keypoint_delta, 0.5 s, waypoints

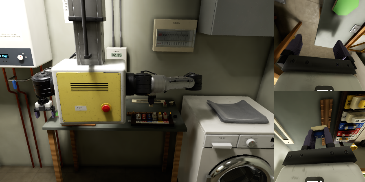R 121 599 1285, 1 100 0, 12 0 -99, 29. L -612 643 1120, 0 100 0, 100 0 6, 94. Base. Camera 698, 1 37 93, 100 -2 0

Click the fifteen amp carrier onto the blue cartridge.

R486506396503499490492499507 L500500500 B500500500
